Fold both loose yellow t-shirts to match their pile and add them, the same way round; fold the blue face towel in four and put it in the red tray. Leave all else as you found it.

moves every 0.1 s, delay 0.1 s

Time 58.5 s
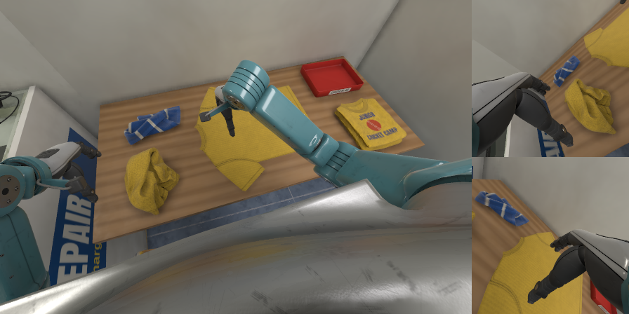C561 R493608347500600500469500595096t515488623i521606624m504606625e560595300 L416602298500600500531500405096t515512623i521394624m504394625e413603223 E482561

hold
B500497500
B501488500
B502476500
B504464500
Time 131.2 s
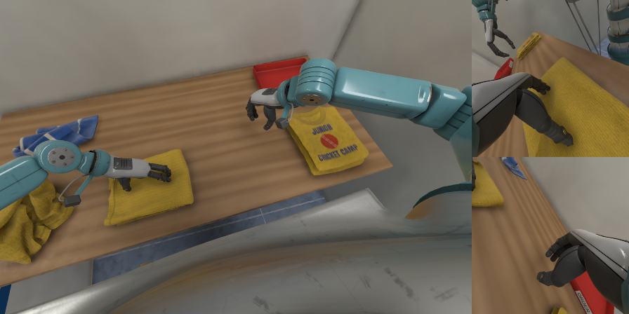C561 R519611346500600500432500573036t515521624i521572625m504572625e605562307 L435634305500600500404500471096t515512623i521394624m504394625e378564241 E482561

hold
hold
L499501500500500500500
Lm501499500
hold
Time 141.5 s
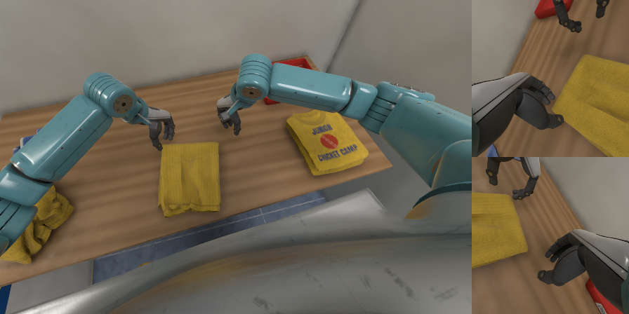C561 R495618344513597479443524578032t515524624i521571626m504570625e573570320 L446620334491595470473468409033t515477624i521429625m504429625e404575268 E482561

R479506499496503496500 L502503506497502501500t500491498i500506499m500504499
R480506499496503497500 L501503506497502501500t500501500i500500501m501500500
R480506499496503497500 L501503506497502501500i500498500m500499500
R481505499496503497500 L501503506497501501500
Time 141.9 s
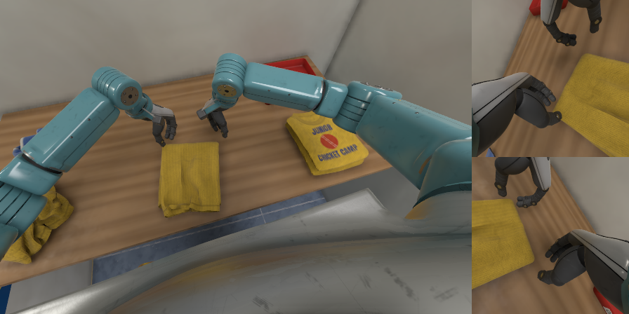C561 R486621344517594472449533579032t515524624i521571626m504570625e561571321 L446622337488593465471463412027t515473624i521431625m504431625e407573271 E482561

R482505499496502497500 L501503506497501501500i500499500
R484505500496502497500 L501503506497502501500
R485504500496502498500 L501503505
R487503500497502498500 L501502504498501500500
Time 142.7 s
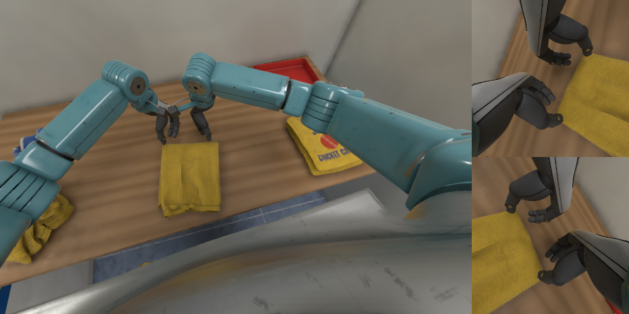C561 R476623343521591463455542578032t515524624i521571626m504570625e548570321 L447623340486591460469458415032t515477624i521430625m504430625e412572275 E482561

L500501500
R501504500500497500500 L499505501500503500500
R502508499500494500500 L499508501500506501500
R503512499500493500500 L499511500500508501500
R503513499500492500500 L499513500500508500500
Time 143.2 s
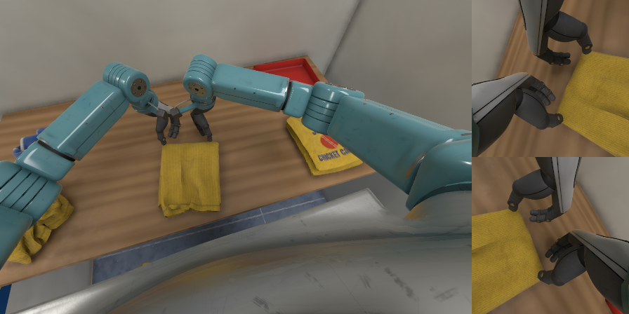C561 R477625343523591464451542576032t515524624i521571626m504570625e548571320 L446625340484591461465458416032t515477624i521430625m504430625e412572275 E482561

R502513499 L499514500500506499500
R501513498500498500500 L500513499
R500513498 L501512498
R500511498 L501510498
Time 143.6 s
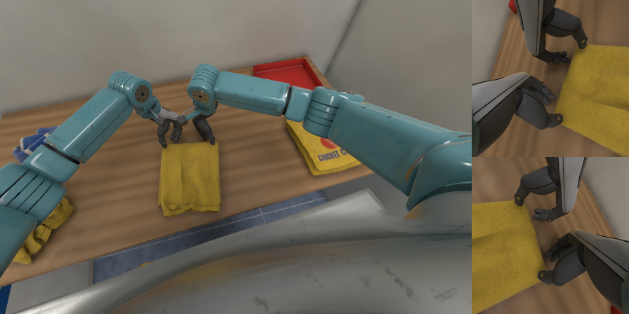C561 R478630342525591466446542573032t515524624i521571626m504570625e549573319 L446630340481591462458458420032t515477624i521430625m504430625e413573275 E482561

L500506499
R500502500
hold
hold
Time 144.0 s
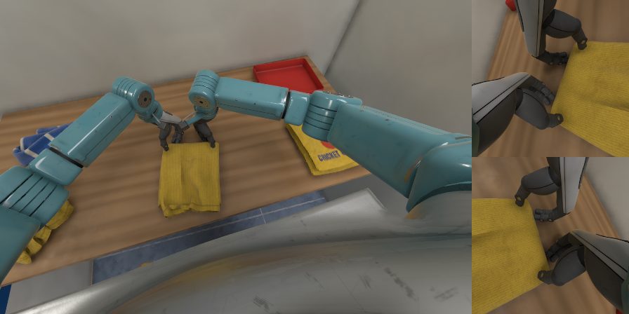C561 R478633342525591466446542573032t515524624i521571626m504570625e548574319 L446633340481591462458458419032t515477624i521430625m504430625e414574274 E482561

R501500499t500503500i500496500m500497500 L500500499t500497500i500503500m500502500
R501499498t500505500i500494500m500495500 L499500498t500495500i500505500m500504500
R502499498t500505500i500494500m500495500 L499500497i500505500m500504500
R502499498t500505500i500494500m500495500 L498500497t500496500i500505500m500504500
Rt500504500i500494500m500495500 L498499498t500496500i500505500m500504500
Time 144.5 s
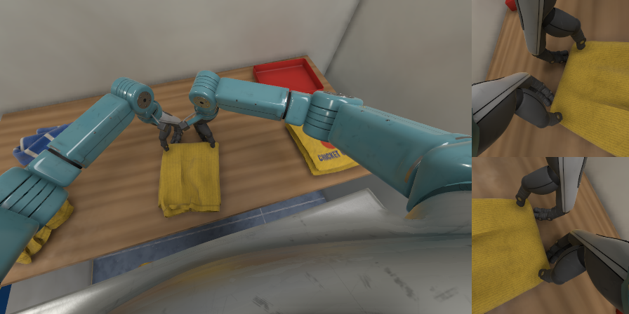C561 R478633341525591466446542573022t515528624i521565626m504565625e549574319 L446633339481591462458458419024t515473624i521434626m504434625e413575273 E482561

R501500498t500504500i500494500m500495500 L499499498t500496500i500506500m500504500
R501500498t500504500i500494500m500495500e503497502 L499499498t500496500i500506500m500504500
R502499498t500505500i500493500m500495500 L499500498t500496500i500506500m500504500
R502499498t500505500i500493500m500495500 L499500498t500496500i500506499m500505500
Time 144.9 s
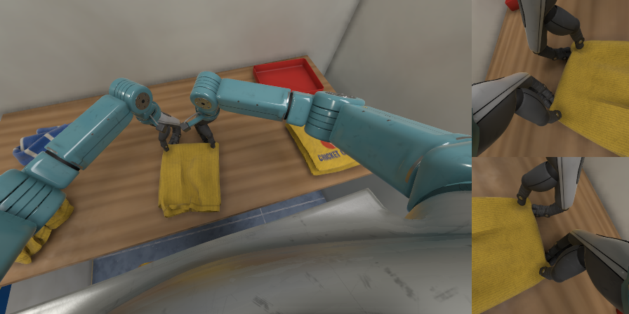C561 R479633341525591466446542573011t516533625i521558626m504559625e550573319 L445633338481591462458458419014t515468624i521441626m504439625e412575273 E482561

R502500498t500505500i500492499m500495500 L499500497t500495500i500507499m500505500
R502500498t499506500i500491498m500494500 L499499497t500495500i500507500m500505500
R502500498t499507500m500494500 L498499498t500494500m500505500
Rt499505499i499496499m500494499 Lt499493499i500508498m500505500
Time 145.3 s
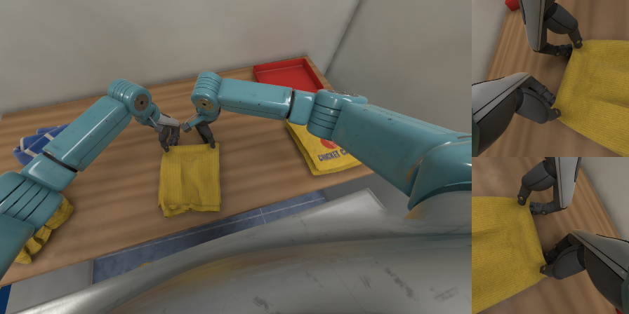C561 R480633340525591466446542573003t516535626i522553627m504553626e551574319 L445632337481591462458458419006t516465625i522445627m504444625e411575272 E482561

Rt500507498i499494498m500498499 Lt499492499i499506498m500505500
Rt501521493i498486495m500494497 Lt499496499m500506500
Rt503533486i497477490m501490494 Lm500507499
Rt504541479i496471485m501487492 Lt501481494i499513496m501506497
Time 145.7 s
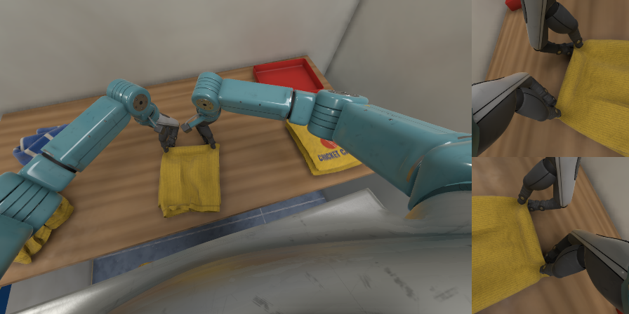C561 R480633339525591466446542573001t516536626i522553626m504552626e551574319 L445632337481591462458458419003t515466626i521448626m504448627e411575272 E482561

Lt503467487i498521491m501509494
Lt505457479i496527486m501512492
hold
hold
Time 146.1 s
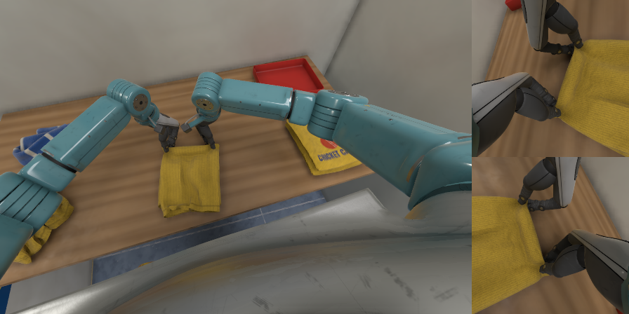C561 R480633339525591466446542573000t517536626i522552626m508551625e551574319 L445632337481591462458458419001t516464626i522449626m506449626e411575272 E482561

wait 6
R501499500 L500499500
R501493499501500501500 L500493499501500500500
R501486498 L500486498502500500500
R501480496502500501500 L500481496502500499500
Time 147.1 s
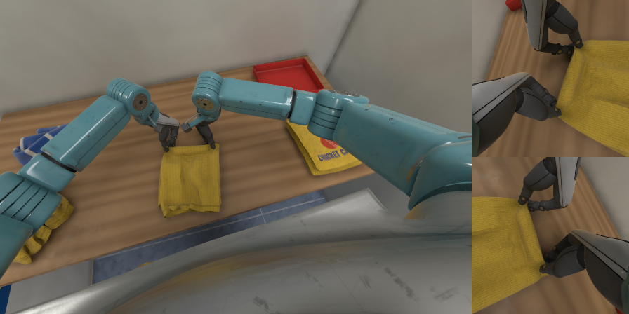C561 R480631339524591467446541573000t517536626i522552626m508551625e553573319 L445631336481591463459459419000t516464626i522449626m507449626e409575271 E482561

R501478495503500502500 L500478495503501498500
R502476494503500502500 L500476493503501498500
R502475493503500502500 L500475492503500498500
R502475491504500503500 L500475490504500498500
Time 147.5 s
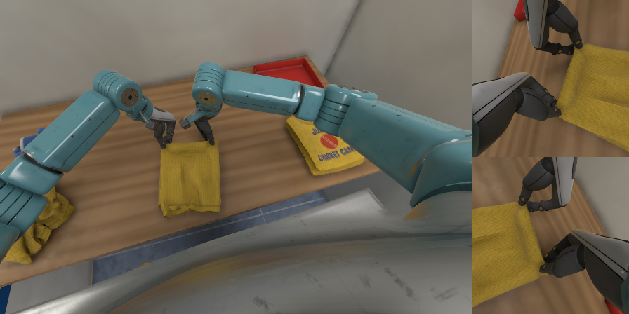C561 R480621337522593470445537575000t517536626i522552626m508551625e556571321 L445621334483593467457463418000t516464626i522449626m507449626e404574269 E482561

R502477490504500503500 L500476488505500498500
R502478488504500503500 L501477487504500497500e484495490
R502480487503500503500 L500479487504499497500
R501482488503499502500 L500482487503499498500
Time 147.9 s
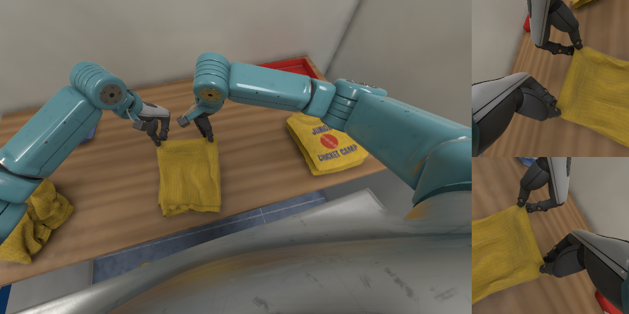C561 R481611333517596476443529577000t517536626i522552626m508551625e559570322 L445611330486595474456470415000t516464626i522449626m507449626e398572265 E482561

R501485490503499502500 L501485488502500498500
R501492494 L501491493
L500497497501500500500
R500500500
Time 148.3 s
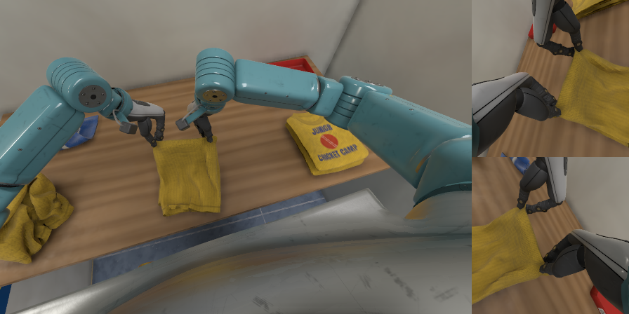C561 R481607329515597480442525577000t517536626i522552626m508551625e560569322 L446607326488597477456474414000t516464626i522449626m507449626e396572263 E482561

L499500500500500500500
hold
hold
hold
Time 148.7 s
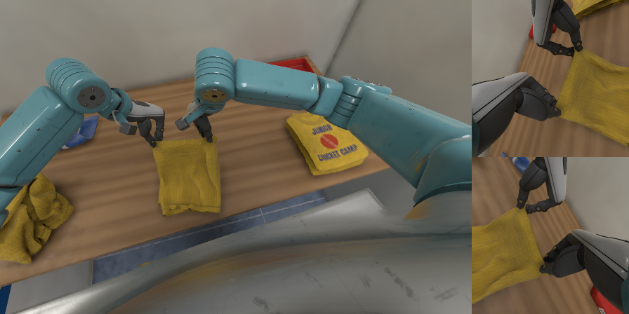C561 R481606329515597479442526577000t517536626i522552626m508551625e560569322 L446607326488597477456474414000t516464626i522449626m507449626e396572263 E482561

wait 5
R502492495501500501500 L501491495502500499500
R503483491503499502500 L501483491504499498500
R503477490505499503500 L501478488505499498500
R503476491505499504500e504491505 L501476489505499497500
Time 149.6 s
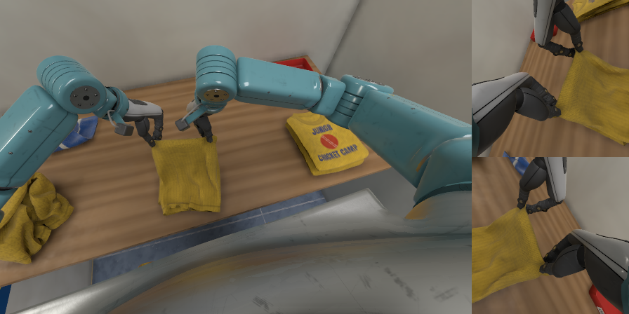C561 R481602327514597482441522577000t517536626i522552626m508551625e560568323 L446602324490598481456478413000t516464626i522448626m507449626e393571261 E482561

R503475493505499504500e504489505 L501475491505499497500
R502474494505498504500 L501474492505499497500
R501473496505498504500 L501473494506499497500
R502472498505498504500 L500472497506498497500
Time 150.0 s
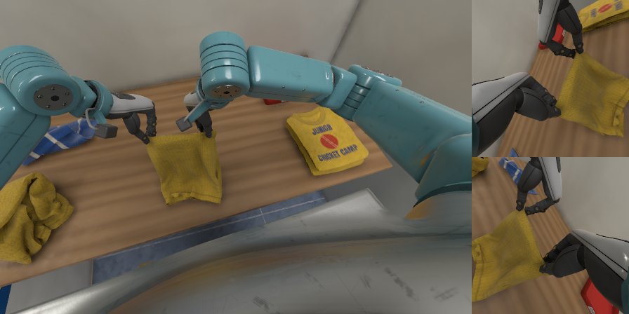C561 R482591324508599490438512578000t517536626i522552626m508551625e562563325 L447591320494599488457487411000t516464626i522448626m507449626e390569258 E482561

R503470503505498504500 L502470501506497497500
R505469509505497505500 L504469505506497497500
R507469515505496505500 L507468510507497497500
R510470519506496505500 L509469515507496497500
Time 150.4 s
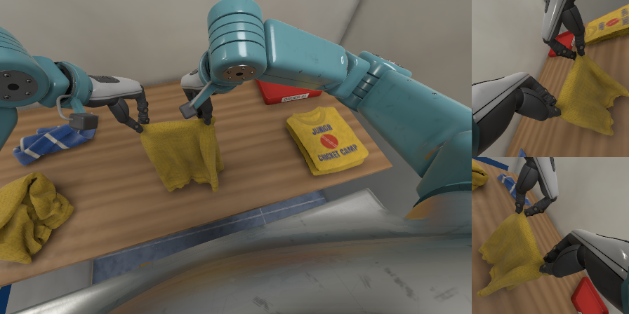C561 R483579327501600498435502576000t517536626i522552626m508551625e565558327 L448579322499600498460497408000t516464626i522448626m507449626e390565262 E482561

R511473522506496505500 L510473517507496497500
R512478524505496505500 L511478518507496497500
R513483525504497503500 L512484519505497498500
R513488525502498502500 L513488520503498499500
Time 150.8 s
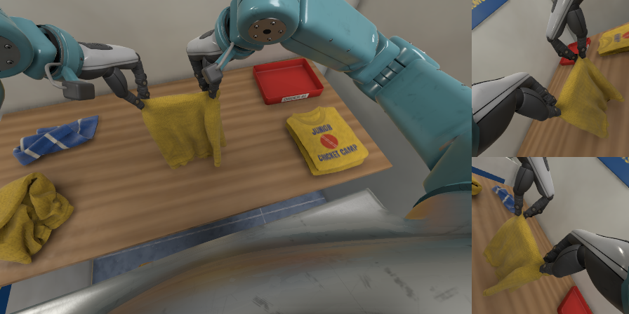C561 R488568337494600506431492572000t517536626i522552626m508551625e573554327 L453568329503600508466508406000t516464626i522448626m507449626e394562268 E482561

R513490525501498502500 L513490521502498499500
R514491526501498502500 L514491522502498500500
R515492527502498501500 L515492523502498500500
R516493528502498501500 L516492525502498499500
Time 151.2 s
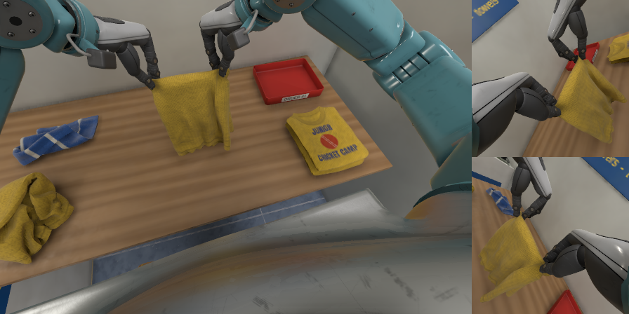C561 R492564346492599507429489570000t517536626i522552626m508551625e579553326 L458564337503599510468510406000t516464626i522448626m507449626e399559274 E482561

R516493528501498501500 L516493526502498499500
R516494528501498501500 L516495526502498500500
R517495528501498501500 L516495526502498500500
R517496528501498502500 L517496526502498499500
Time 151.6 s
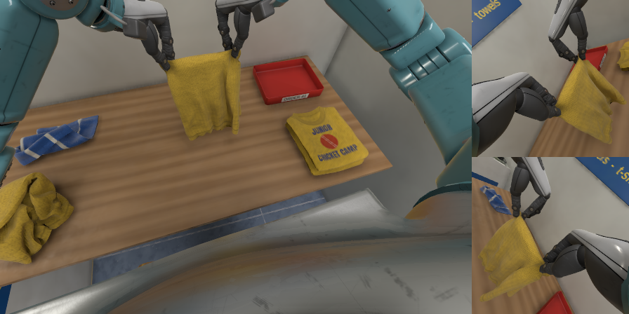C561 R500561359490599509427487567000t517536626i522552626m508551625e585551324 L466561349504599512472513405000t516464626i522448626m507449626e410555282 E482561

R517496528 L517497526502498499500
R517497527501499501500 L516497526502498500500
R516497526502499501500 L515497525502499500500
R516499525502499501500 L515499524502499500500
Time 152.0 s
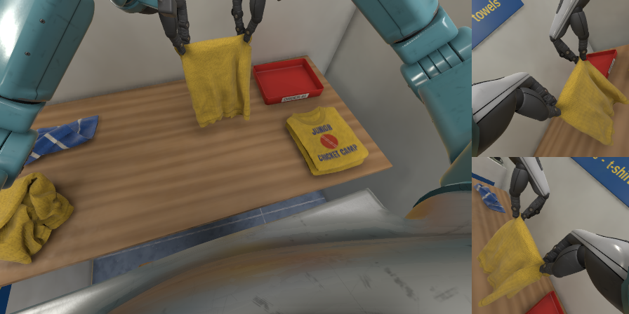C561 R507559371488599510426485565000t517536626i522552626m508550625e588550323 L473559360504599514474515404000t516464626i522448626m507449626e419551288 E482561

R515499523501498501500 L515500523502499500500
R513499521 L513500520502499499500
R508500513 L507500512
R502500504501500500500 L502500504501499500500
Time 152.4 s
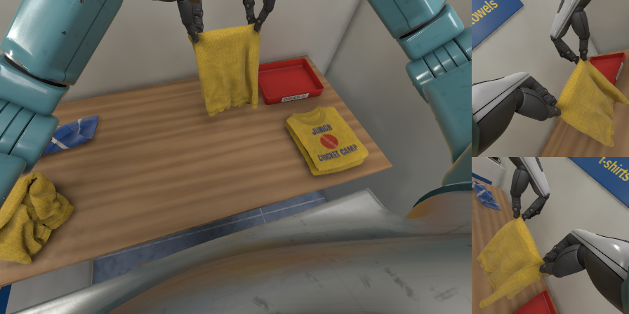C561 R512559380487599510425483564000t517536626i522552626m508550625e588549323 L478559369504599516475517405000t516464626i522448626m507449626e425548290 E482561

hold
hold
L499501500
hold
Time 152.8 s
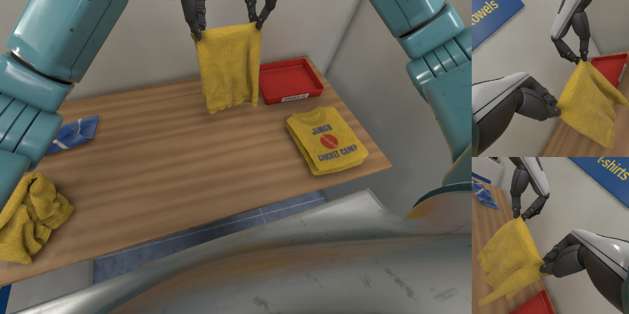C561 R513559381487598511425483563000t517536626i522552626m508550625e589549323 L479559370504598517476517404000t516464626i522448626m507449626e426548290 E482561

hold
hold
hold
hold
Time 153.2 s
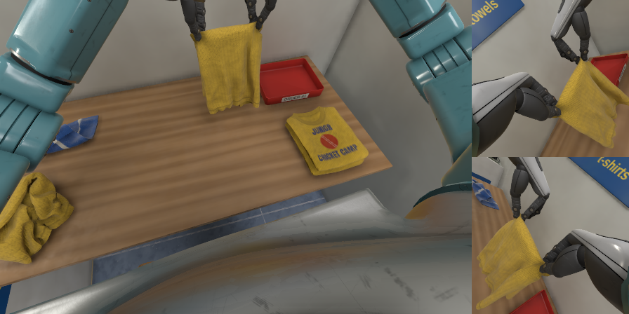C561 R513559381487598511425483563000t517536626i522552626m508550625e589549323 L479559370504598517476517404000t517464626i522448626m507449626e426548290 E482561

hold
hold
hold
hold
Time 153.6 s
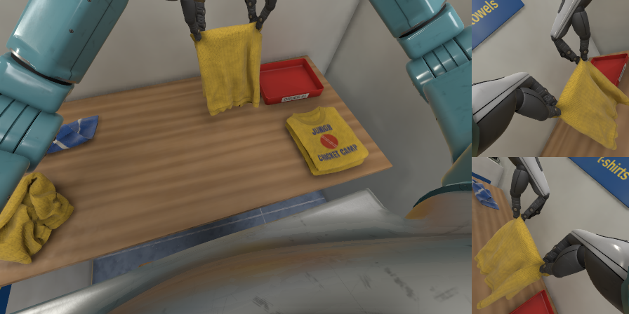C561 R513559381487598511425483563000t517536626i522552626m508550625e589549323 L479559370504598517476517404000t517464626i522448626m507449626e426548290 E482561

hold
hold
hold
hold
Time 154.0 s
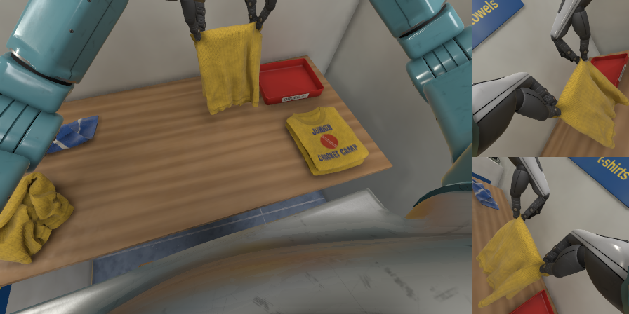C561 R513559381487598511425483563000t517536626i522552626m508550625e589549323 L479559370504598517476517404000t517464626i522448626m507449626e426548290 E482561

hold
hold
hold
hold
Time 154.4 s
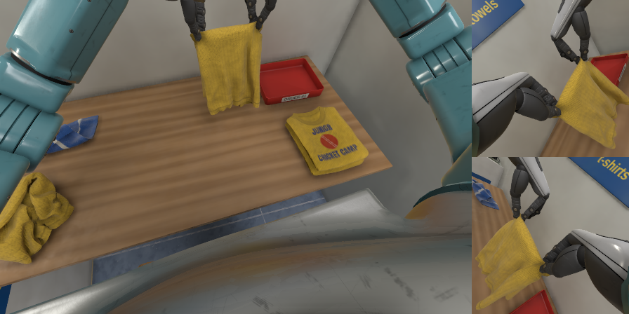C561 R513559381487598511425483563000t517536626i522552626m508550625e589549323 L479559370504598517476517404000t517464626i522448626m507449626e426548290 E482561

hold
hold
hold
hold
Re491512501
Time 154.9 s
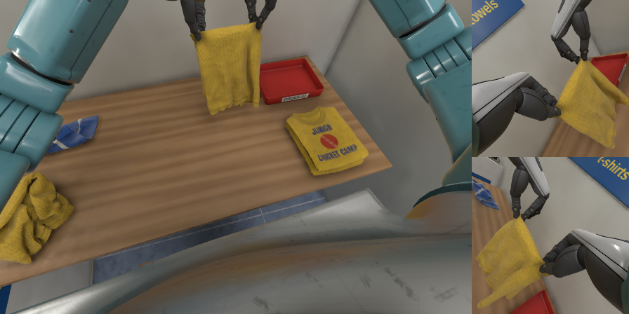C561 R513559381487598511425483563000t517536626i522552626m508550625e589549323 L479559370504598517476517404000t517464626i522448626m507449626e426548290 E482561

Re482523501
Re476527501
Re474525500
Re471524500
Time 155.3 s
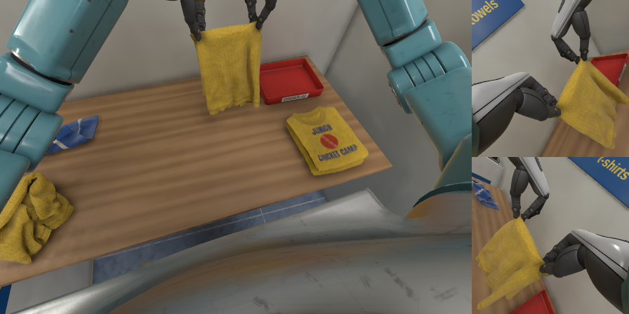C561 R513559381486598511425483563000t517536626i522552626m508550625e580560323 L479559370504598517476517404000t517464626i522448626m507449626e426548290 E482561

Re468522499
Re466519498
Re465516498
Re464513497
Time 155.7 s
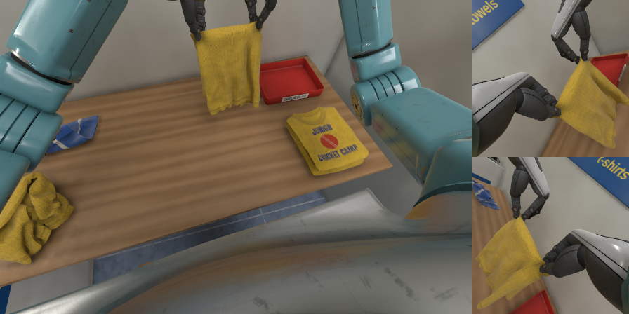C561 R513559381486598511425482563000t517536626i522552626m508550625e566568322 L479559370504598517476517404000t517464626i522448626m507449626e426548290 E482561

Re470509497
hold
hold
hold
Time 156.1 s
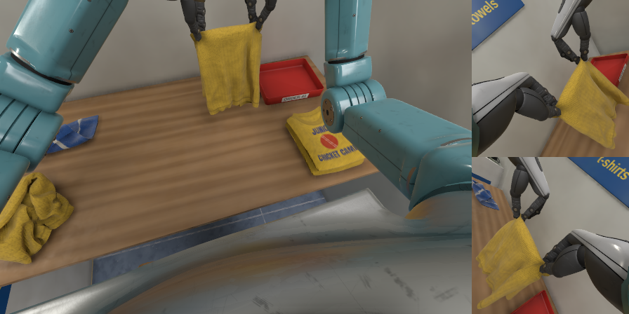C561 R513559381486598511425483563000t517536626i522552626m508550625e558571321 L479559370504598517476517404000t517464626i522448626m507449626e426548290 E482561

hold
hold
hold
hold
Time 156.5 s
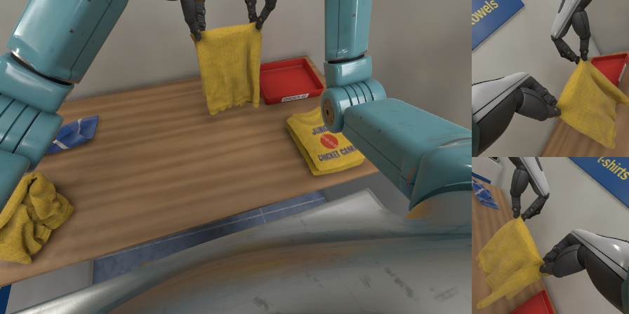C561 R513559381487598511425483563000t517536626i522552626m508550625e558570321 L479559370504598517476517404000t517464626i522448626m507449626e426548290 E482561

hold
hold
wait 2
B498496500
B493487500
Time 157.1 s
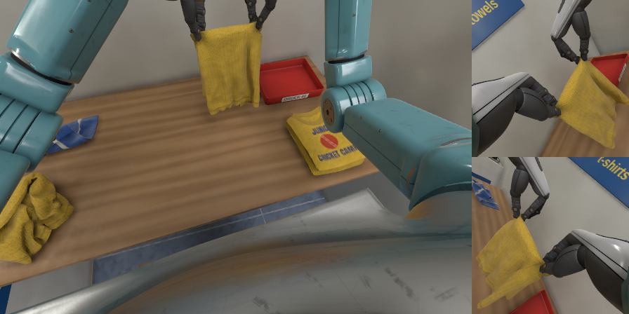C561 R513559381487599511425483563000t517536626i522552626m508550625e559570321 L479559370504598517476517404000t517464626i522448626m507449626e427548290 E482561

B486475500
B480464500
B475456500
R502500500 B472450500
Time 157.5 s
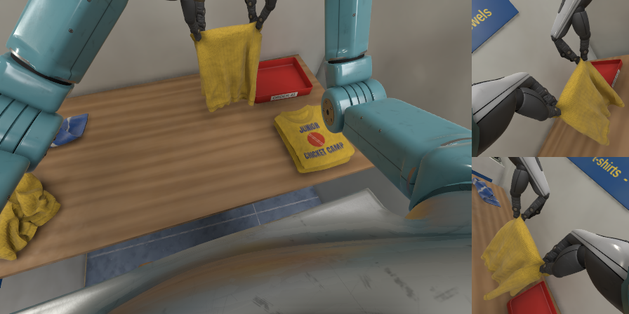C561 R513559381487599511425483563000t517536626i522552626m508550625e558570321 L479559370504598517476517404000t517464626i522448626m507449626e426548290 E482561

B470446500
B470445500
B471448500
B474453500
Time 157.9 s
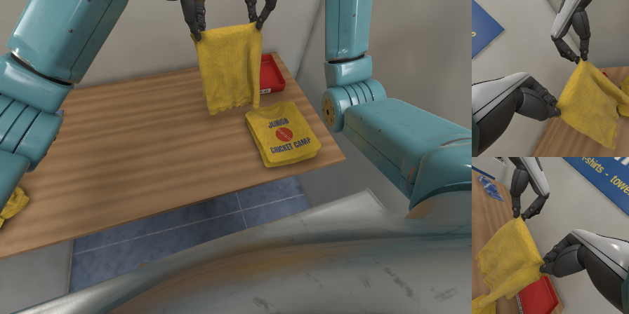C561 R513559381487598511425483563000t517536626i522552626m508550625e558570321 L479559370504598517476517404000t517464626i522448626m507449626e426548290 E482561

B478460500
B483469500
B489480500
B495491500
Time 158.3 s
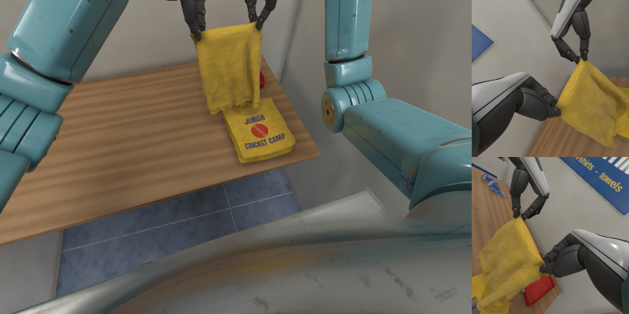C561 R513559381486598511425482563000t517536626i522552626m508550625e556570322 L479559370504598517476517404000t517464626i522448626m507449626e424548291 E482561

hold
hold
hold
hold
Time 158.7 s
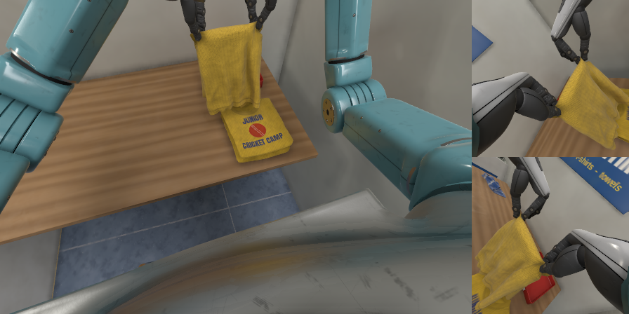C561 R513559381487598511425483563000t517536626i522552626m508550625e558570321 L479559370504598517476517404000t517464626i522448626m507449626e426548290 E482561

hold
hold
hold
hold
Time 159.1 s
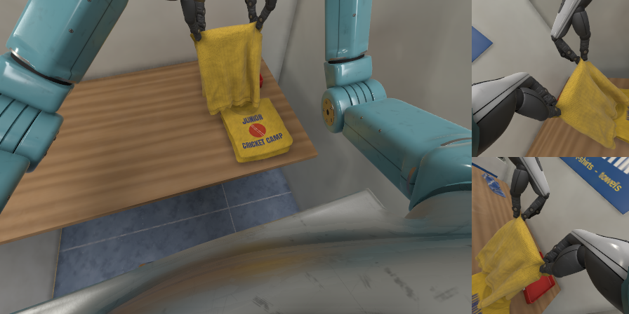C561 R513559381487598511425483563000t517536626i522552626m508550625e558570321 L479559370504598517476517404000t517464626i522448626m507449626e426548290 E482561

hold
R500500500
R501500502 L501500502
R505500510 L505500510e505490503
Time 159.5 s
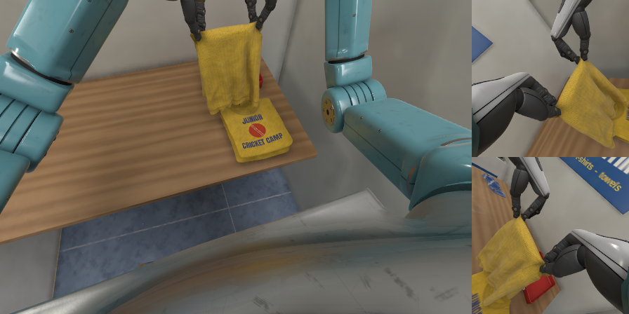C561 R513559381487598511425483563000t517536626i522552626m508550625e558570321 L479559370504598517476517404000t517464626i522448626m507449626e426548290 E482561

R509500518 L509500518e509483504
R511500522501500501500 L510500522501500500500e514480506
R511501522 L511501522e517481505
R511501521501500501500 L511501521502500499500e517483504
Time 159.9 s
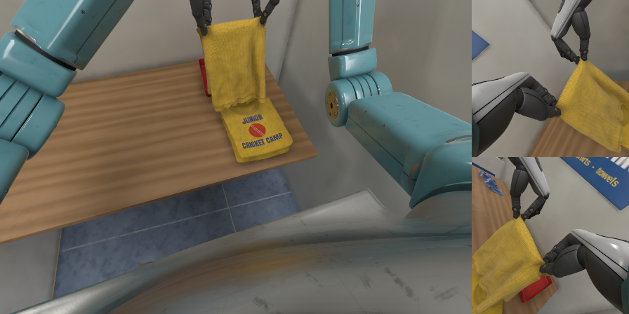C561 R517560389486598512425482563000t517536626i522552626m508550625e560567323 L483560378504598517476517404000t517464626i522448626m507449626e432540293 E482561

R511502520501500501500 L510501520e519483504
R510503517501500501500 L509502517e518485502
R508503513 L508503513502500500500e515489502
R506503508501500501500 L506504509e509492500
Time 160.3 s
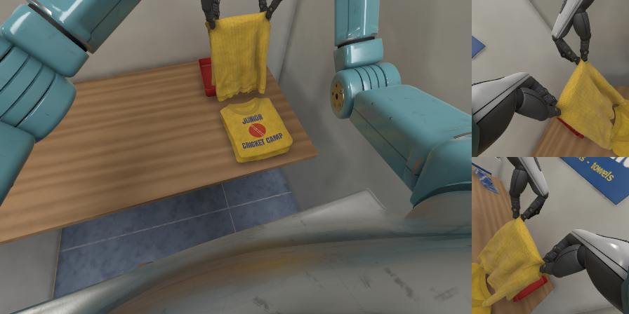C561 R521561396485598512425481563000t517536626i522551626m508550625e561563325 L487561385505598519476519405000t517464626i522448626m507449626e440534294 E482561

R504504505 L503505506502500500500
R503509501501500501500 L502508502
R502513499 L501513499501500499500e493505500
R501515497501500501500 L501516497501500499500e489504499
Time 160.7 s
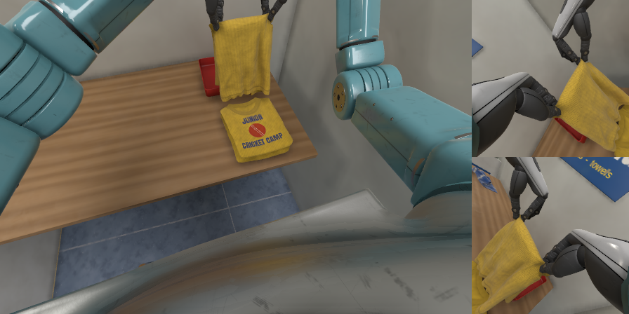C561 R522564398483598514425479563000t517536626i522551626m508550625e562566324 L488564387505598521476521405000t517464626i522448626m507449626e440534294 E482561

R501514497 L501514496e490503499
R501508498 L501508497501500500500e494502499
R501503499
hold
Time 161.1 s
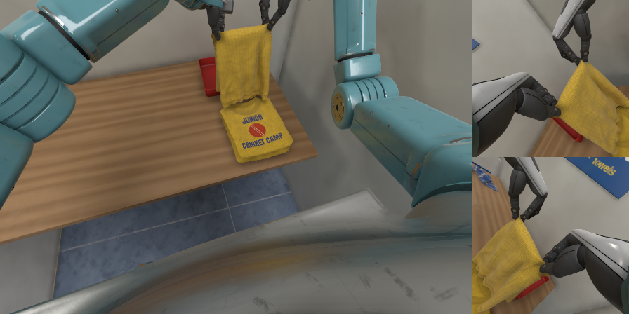C561 R522568397483598514425478563000t517536626i522551626m508550625e563569322 L489568386505597522476523406000t517464626i522448626m507449626e437535294 E482561

hold
hold
hold
L499499501
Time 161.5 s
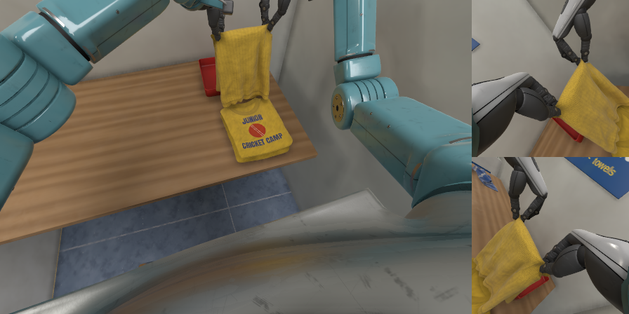C561 R522568397483598514425478563000t517536626i522551626m508550625e563569322 L489568386505597522476523405000t517464626i522448626m507449626e437535294 E482561

hold
hold
hold
hold
